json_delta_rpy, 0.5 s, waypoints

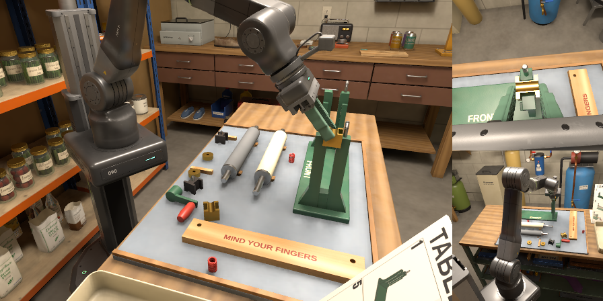R 718 197 213, 53 33 -78, 51 -86 -1, 34. Base. Camera 1025 -314 468, -68 56 -47, 64 77 -1

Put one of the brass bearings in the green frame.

{"arm": {"position": {"x": -0.3, "y": 0.5, "z": -65.7}, "rotation": {"roll": 0.0, "pitch": -0.1, "yaw": 0.0}, "grip": 0.28}}
